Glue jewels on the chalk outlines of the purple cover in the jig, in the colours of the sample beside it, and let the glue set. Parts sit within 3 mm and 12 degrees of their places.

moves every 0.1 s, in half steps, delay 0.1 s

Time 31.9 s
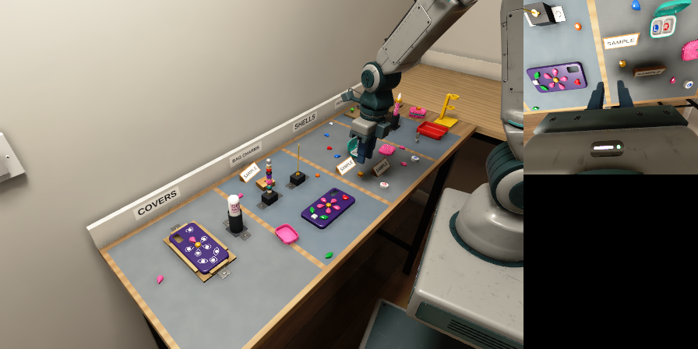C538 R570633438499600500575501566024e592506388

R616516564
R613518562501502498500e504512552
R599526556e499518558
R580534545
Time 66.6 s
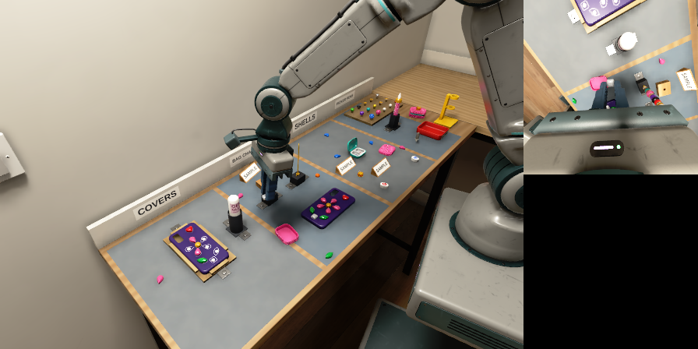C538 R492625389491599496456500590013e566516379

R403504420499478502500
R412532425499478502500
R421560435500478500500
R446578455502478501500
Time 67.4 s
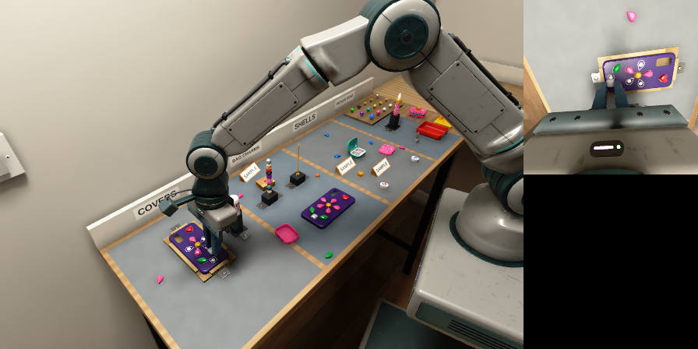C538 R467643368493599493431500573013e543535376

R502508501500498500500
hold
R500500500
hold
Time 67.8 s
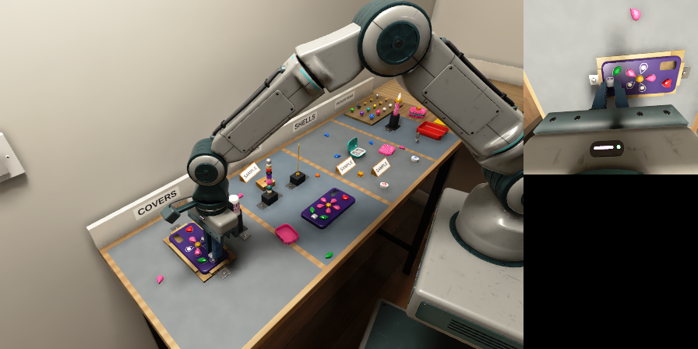C538 R467645368493599493430500571013e542536376

R501508498
R501516498500498500500
R500518500
R500514500
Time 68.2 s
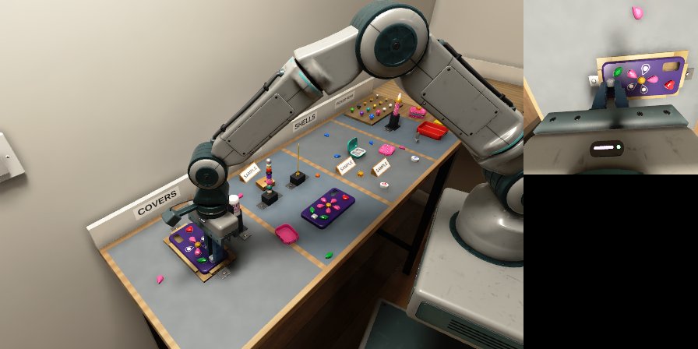C538 R467648368493599492429500571013e541537376

R500508500
R500504500500500500504
hold
R500502500
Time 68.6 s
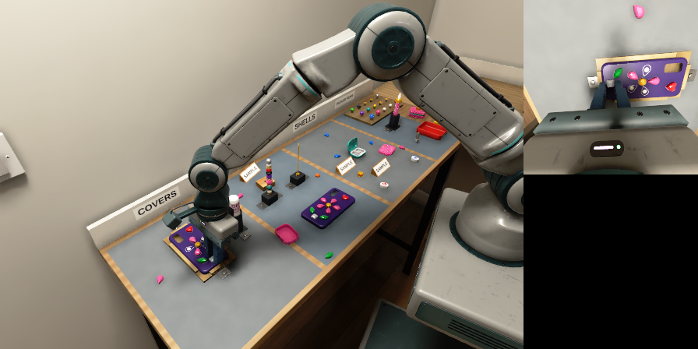C538 R467649368493599492429500571017e541537376

hold
hold
R500486500
R503470500
R517452501501502498500
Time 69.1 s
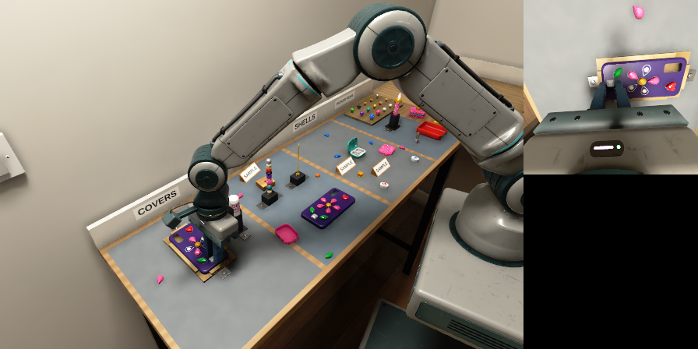C538 R467646368493599492429500571017e542536376

R539446503504502498500
R574458504505504497500
R604478503504506495505
R621494504504508495500
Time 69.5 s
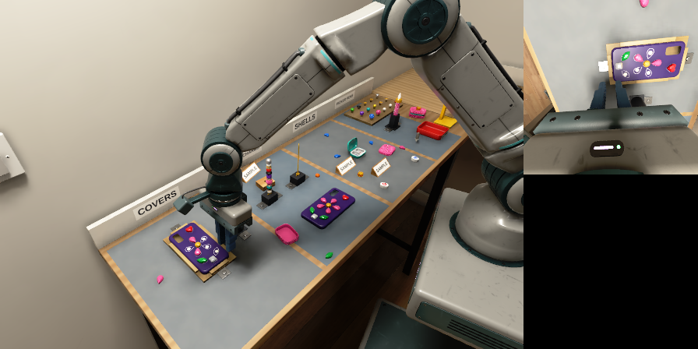C538 R480638369495600495431500573021e553525375

R623498505504508495500
R623500505505506494500
R623500508504506493500
R624502506502508494500
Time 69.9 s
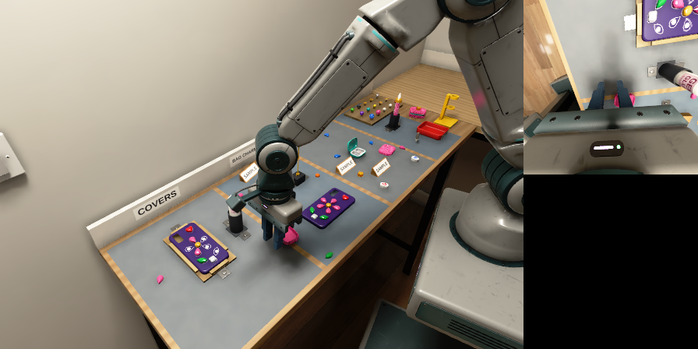C538 R506638369498600498435500576022e567515373

R620502505504508495500
R607512505503508497500
R588522503501506498500
R557532503500506497500
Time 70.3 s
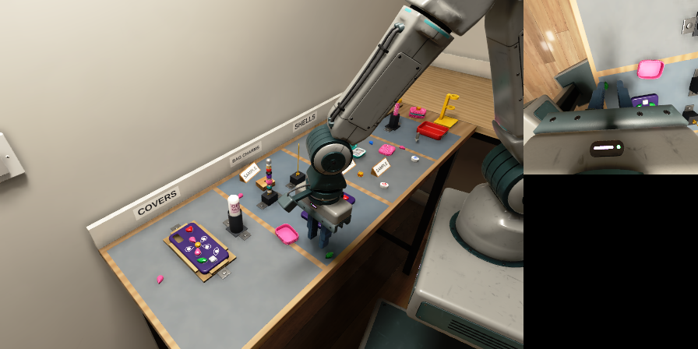C538 R528640370499600500440499580022e578509372

R528534500
R508524499
R502510501
hold
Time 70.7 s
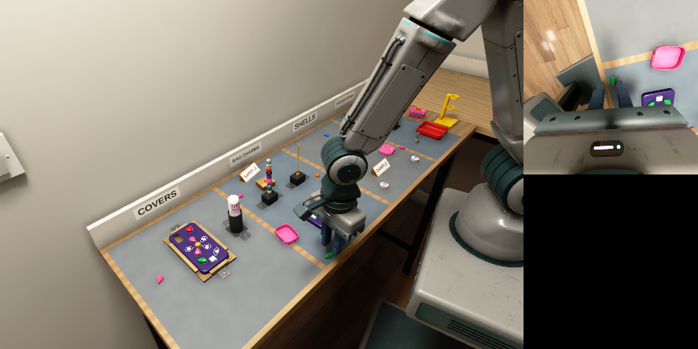C538 R532645370500600500441500580022e576510372

hold
R497514503
R498528506
R498532506500498500500
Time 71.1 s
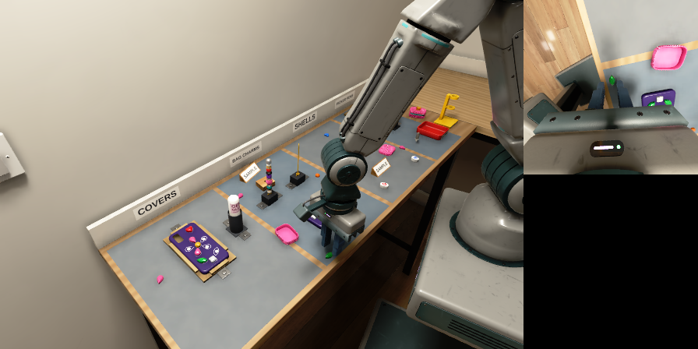C538 R531648371500600500441500580022e573511372

R500526503
R502518501
R500514500
hold
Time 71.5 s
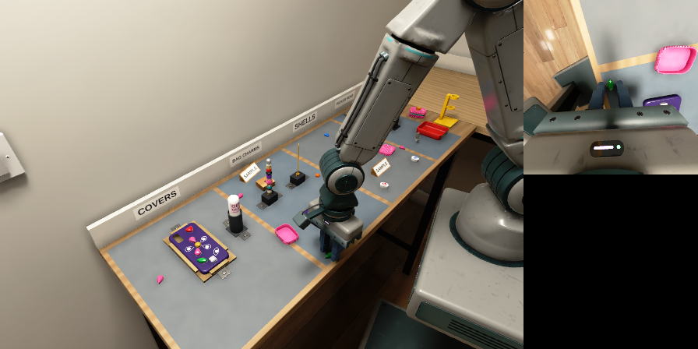C538 R531652371500600500440500580022e568514373

hold
hold
R500500500500500500487
hold
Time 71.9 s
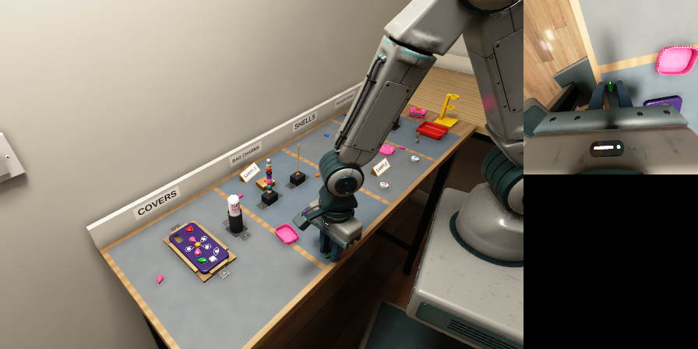C538 R531652371500600500440500580020e568514373

hold
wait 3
R503486500
R500470500
R492448501500492500500e544476494
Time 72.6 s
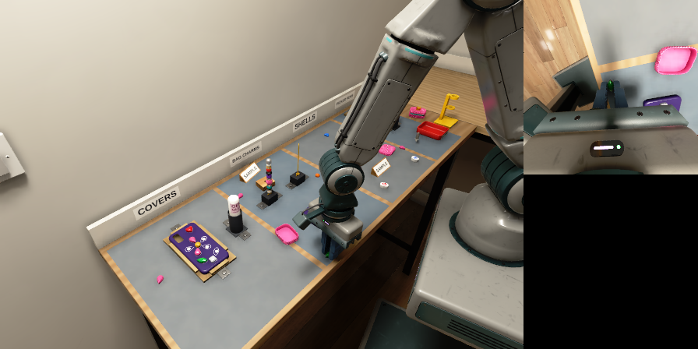C538 R531650371500600500440500580011e571512373

R476436501500482500500
R436442502500470500500
R399462503500462500500
R372484504500458500500
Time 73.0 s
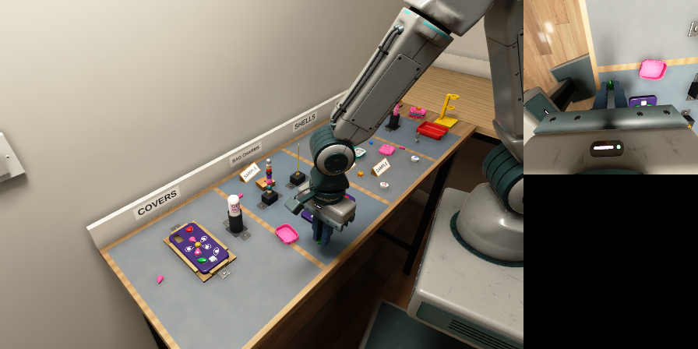C538 R520639372500600500426500567011e574511373

R368494503500456500500
R368498503500456500500
R368500503500458500500
R368502503499458502500
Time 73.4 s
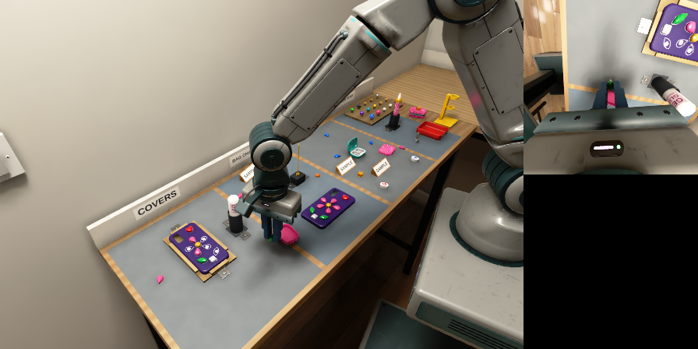C538 R492638372501600500409501541011e558521377

R372504504500458503500
R391514503500458503500
R416526501500458503500
R450534501499466502500
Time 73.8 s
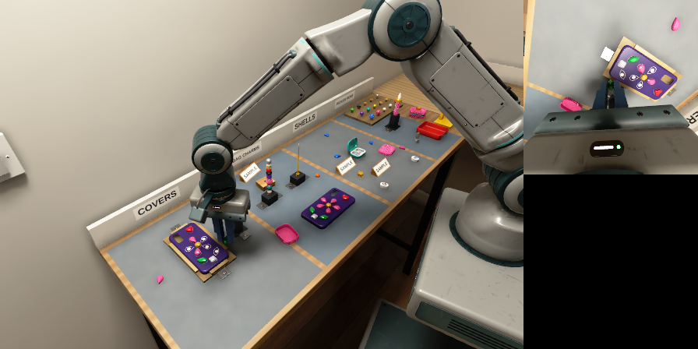C538 R470641373501600500401501512011e543535381

R479534501499476502500
R494522501502486501500
hold
hold
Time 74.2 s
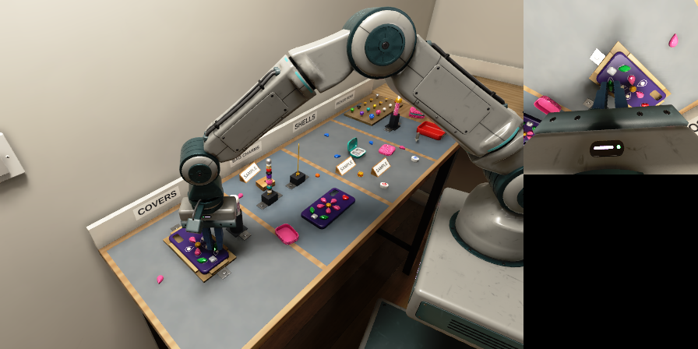C538 R467645373500600500400500500011e540539382

hold
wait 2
R500508500
R499516502
R500520500
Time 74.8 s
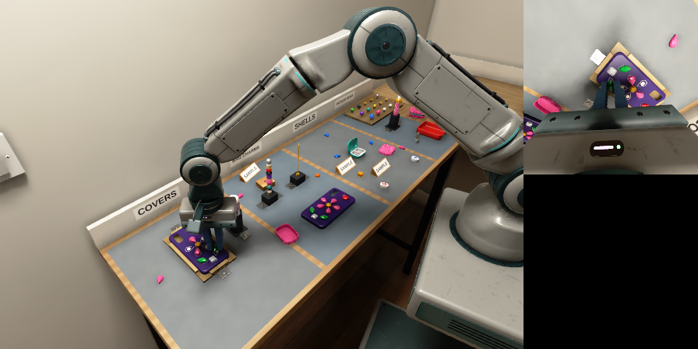C538 R467646373500600500400500500011e540540382

R500516500
R500510500
R500504500500502500504
hold
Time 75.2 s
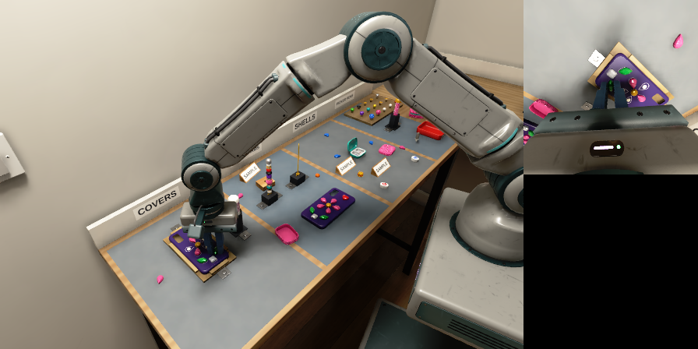C538 R467649373500600500400500500012e539541382

hold
hold
hold
hold
R502488501
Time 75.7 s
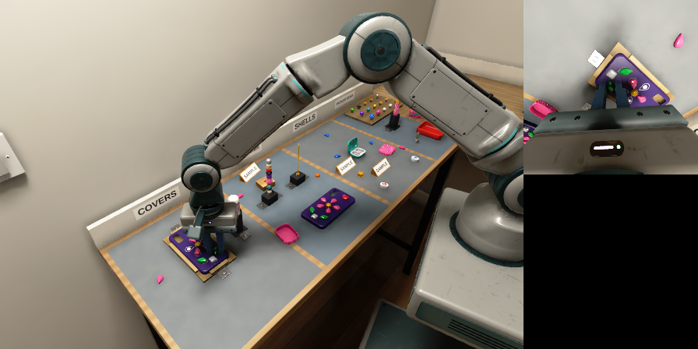C538 R467649373500600500400500501016e539541382

R499474502
R490456497
R476450488500498500500
R450458472
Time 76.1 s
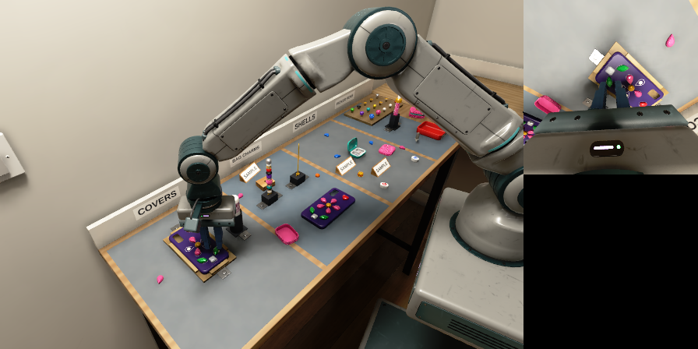C538 R465641372500600500400500501016e540539381

R425474459500496500508
R409490451
R407500452
R419516459499498502500
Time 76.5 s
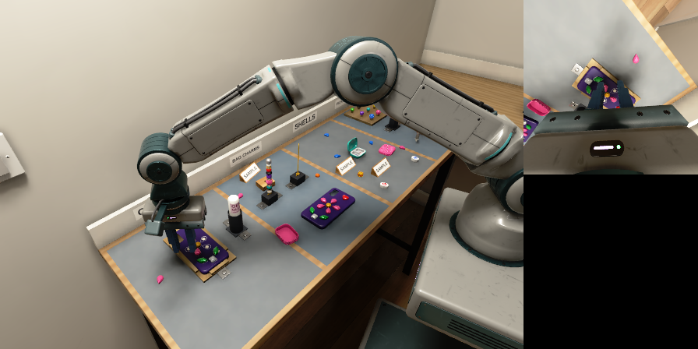C538 R448638363501600500400501499024e530553375

R436528468499496502500
R460534483
R481532492
R493520499
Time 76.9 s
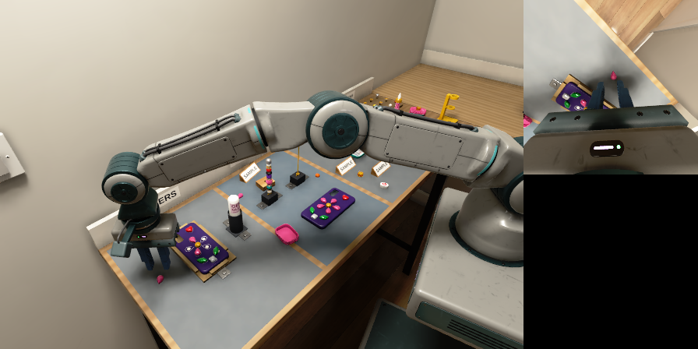C538 R438644359500600500400500497024e524569370

hold
hold
hold
hold
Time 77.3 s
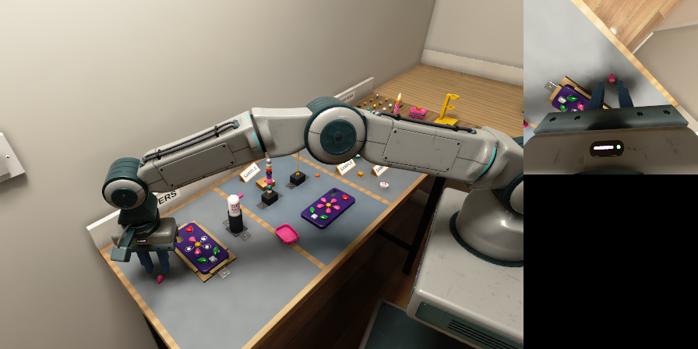C538 R438645359500600500400500497024e524570369

hold
R499514502500502500500
R496526505
R497532503500502500500
R499526502
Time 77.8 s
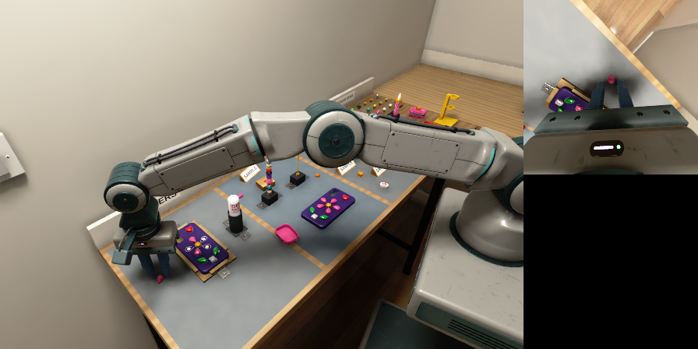C538 R437650359500600500400500498024e523572370

R500518500
R500512500
hold
hold
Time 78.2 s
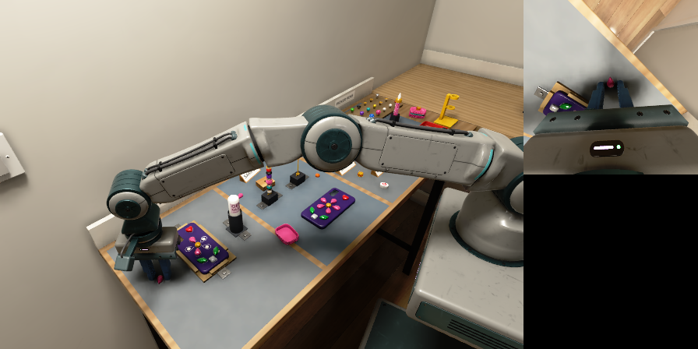C538 R438652359500600500400500498024e523574370

hold
R500500500500500500487
hold
hold
hold
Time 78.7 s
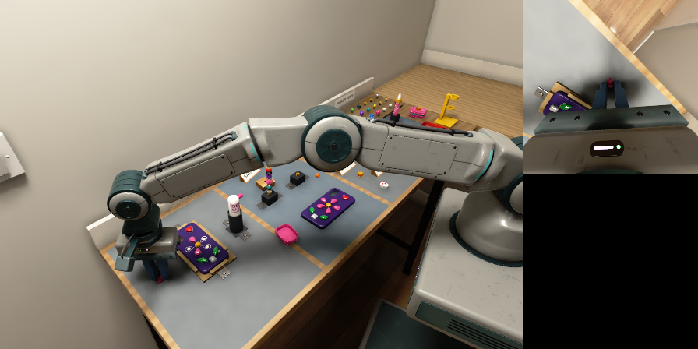C538 R437652359500600500400500499013e523574369

R500500500500500500497
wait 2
R502488501
R502474501500502500500
R505452507500508500500
R511438515500514500500
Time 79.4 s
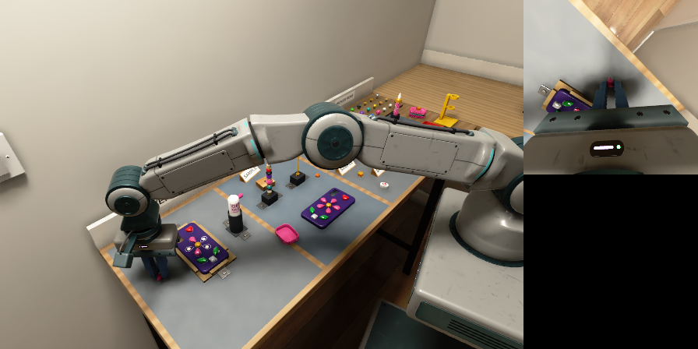C538 R438648360500600500400500501013e523571370

R534440541500522500500
R556454567500530500500
R574476587500534500500
R575494588500534500500
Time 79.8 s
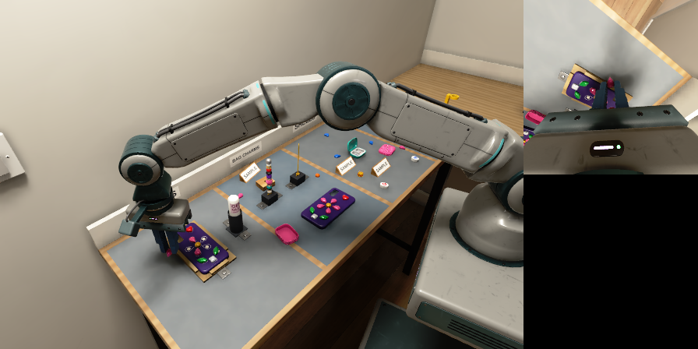C538 R448638372499600500402499520013e531552378

R565514575498534499500
R549528556498534499500e522470518
R529534531501528498500
R511532512501520498500
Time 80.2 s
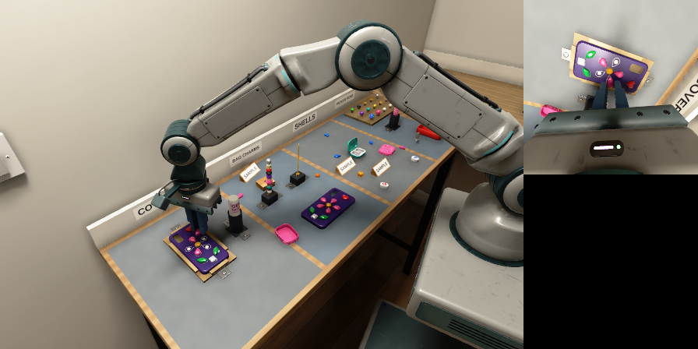C538 R459643384500600500409500542013e537544383

R502520501
R500508500
R500500500
hold
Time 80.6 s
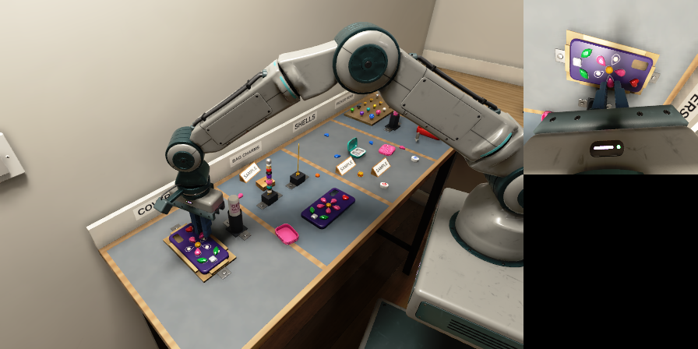C538 R459645384500600500411500546013e536545382

R500502500
R501508498500502500500
R503516500
R503518500
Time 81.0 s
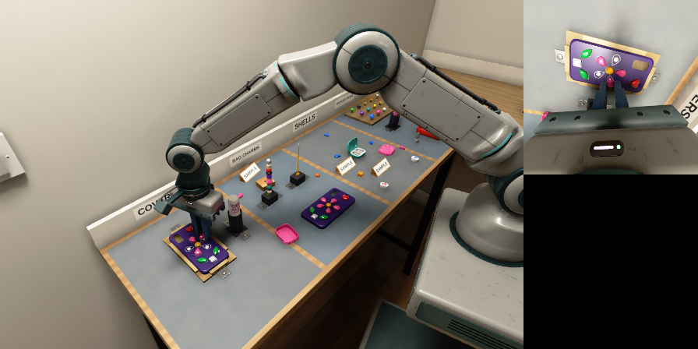C538 R459647384500600500411500546013e536545382

R500516500
R500508500
R500504500500500500510
R500504500500500500504
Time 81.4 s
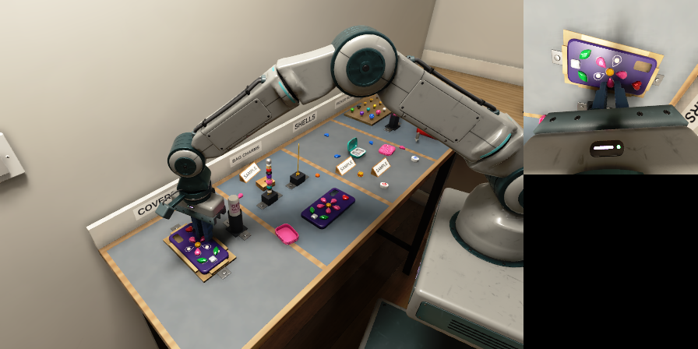C538 R459648384500600500411500546015e535546382

hold
hold
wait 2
R500486500
R500470503
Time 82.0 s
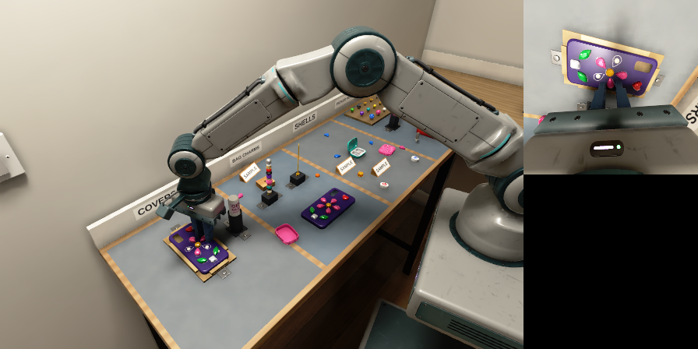C538 R459649384500600500411500547017e535546382

R495450519
R488444542500498500500
R478458580500496500500
R475480609500496500507
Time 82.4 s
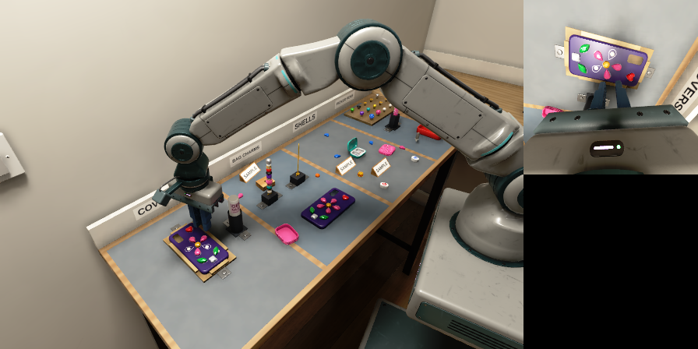C538 R457639389500600500411500546017e537545386

R492496626500496500500
R520500623500494500500
R560498604500494500500
R589500581500494500500
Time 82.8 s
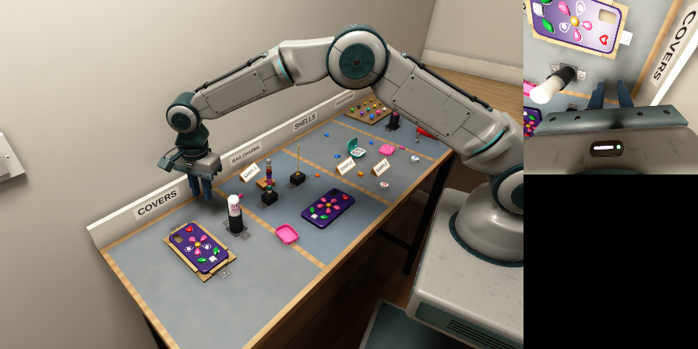C538 R458638414500600500409500542024e540546398

R595510558
R584522543500496500500
R553534523500496500500
R527536512500496500500
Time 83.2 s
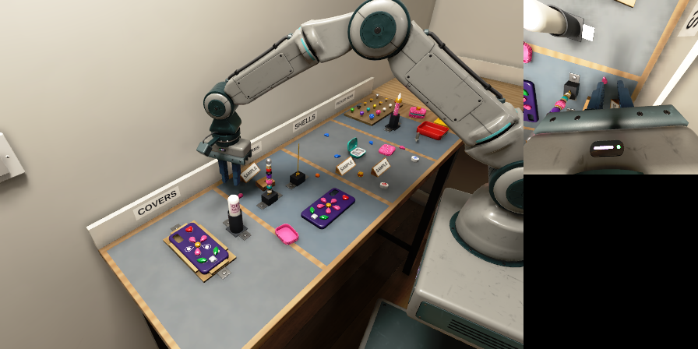C538 R476641425500600500408500539024e549537404

R509526502
hold
R502500501
hold
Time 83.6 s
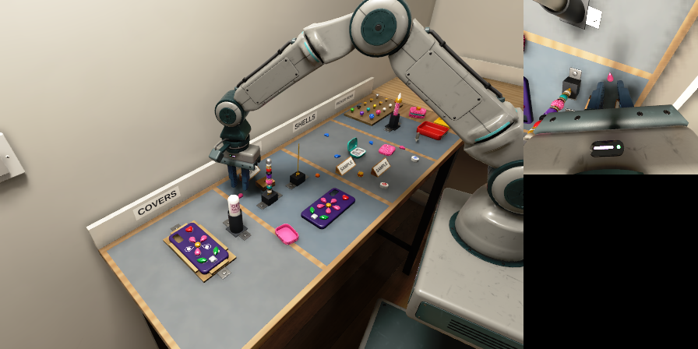C538 R478645426500600499408500538024e549538405

R500502503
R500514503500502500500
R502526501
R501530498500502500500
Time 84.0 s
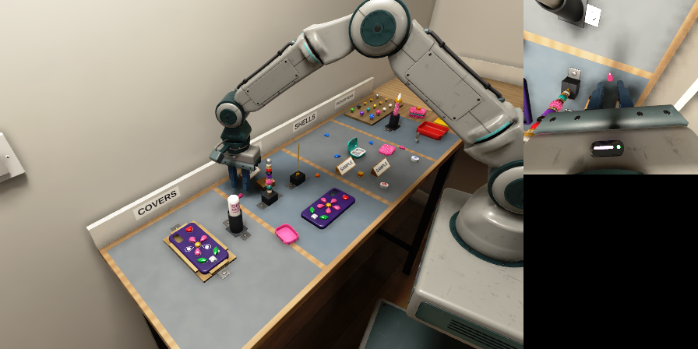C538 R479648426500600500408500539024e548539405

R500526500
R500518500
R500512500
hold
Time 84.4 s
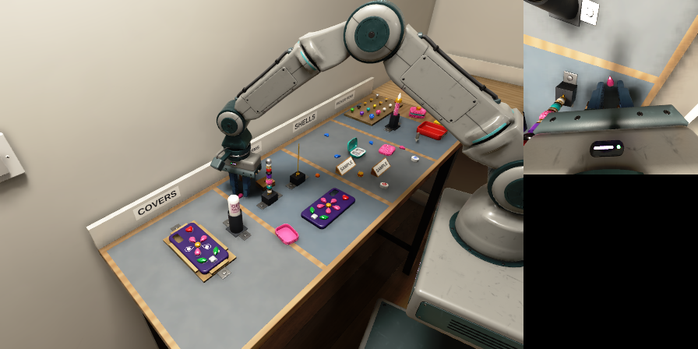C538 R479652426500600500408500539024e547541406

hold
R500500500500500500486
hold
hold
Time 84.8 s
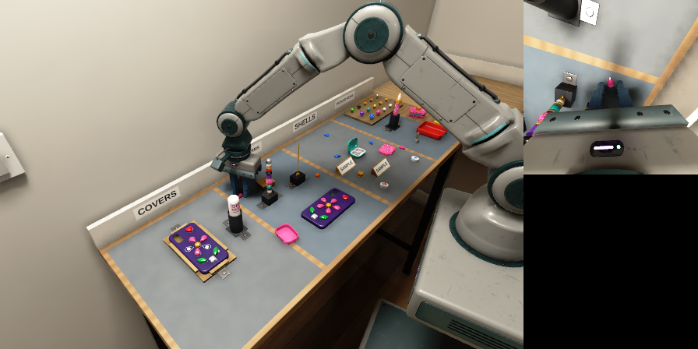C538 R479652426500600500408500539013e546542406

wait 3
R502486501
R499472502500502500500
R491448498500512500500
R479436491500522500500
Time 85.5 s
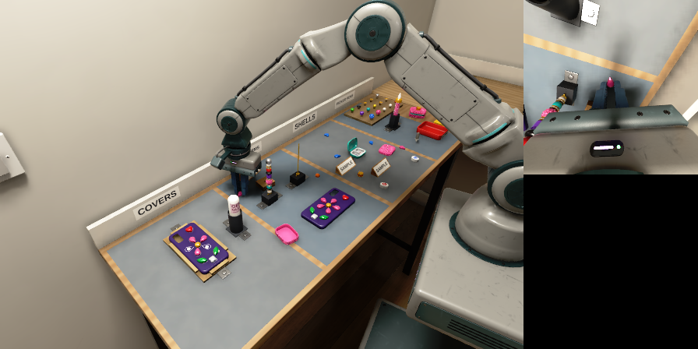C538 R478649426500600500409500541013e548539405

R444438477500536500500
R410454465500546500500
R387474451501552498500
R388486444500552500500
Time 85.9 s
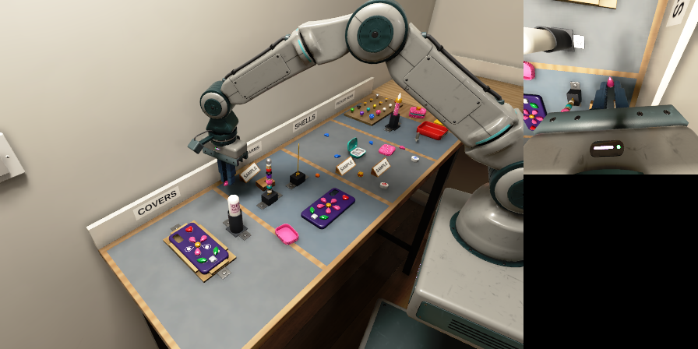C538 R465637421500600500423500564013e540545398

R407490424500552500500
R437490404500554500500
R483490388500554500500
R529490384499552502500
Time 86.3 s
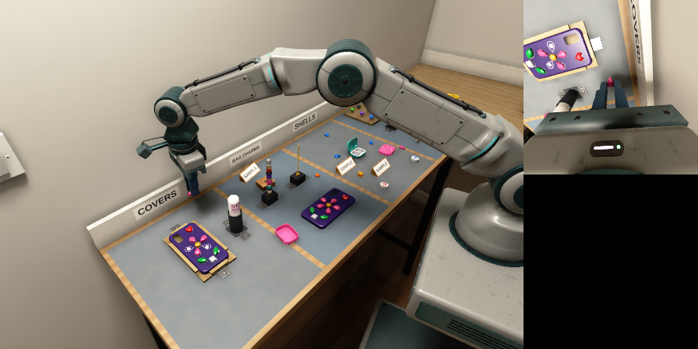C538 R448635404501600500452500588013e532553386

R559494391499552502500
R567506397500554500500
R555530421500554500500
R539550444500552500500
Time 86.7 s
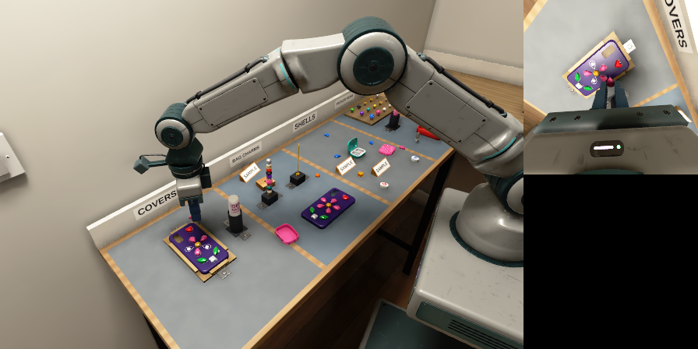C538 R459636382500600500488500599013e539539374

R520552472500542500500
R506542489498530499500
R501522498498516499500
hold
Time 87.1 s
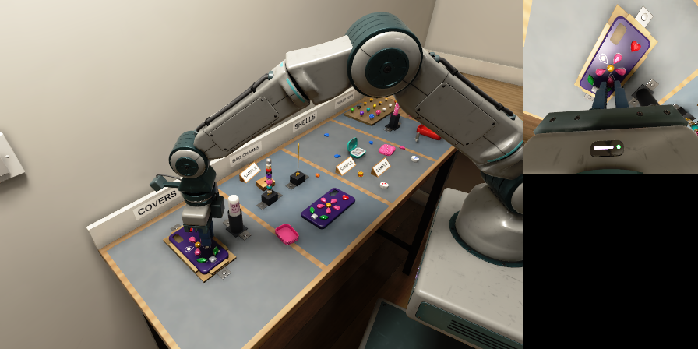C538 R463645377500600500515500599013e538541370

hold
hold
hold
R499508502
R499516502
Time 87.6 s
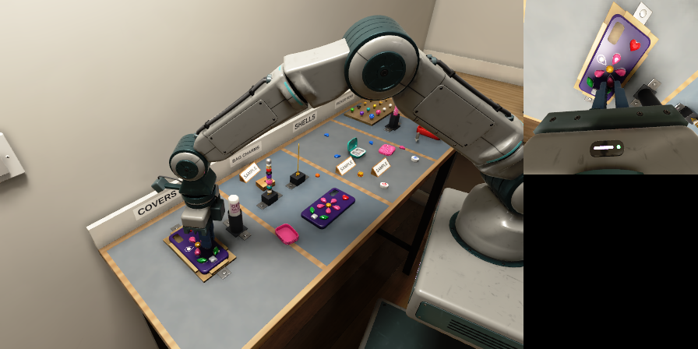C538 R463645377500600500516500599013e538541370

R499520502
R500516500
R500510500
R500506500500500500510
